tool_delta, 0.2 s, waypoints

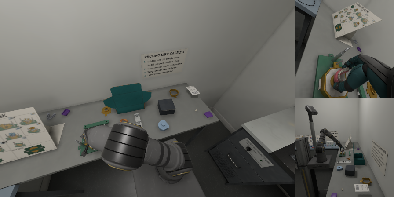R -356 638 216, 0 100 1, -90 0 43, 44, tips 13 10 105, 18 66 105, 3 68 105. Base. Camera 705, 0 74 67, 100 0 0

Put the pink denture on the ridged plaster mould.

R500500502500500500485t500512499i499495499m501495499
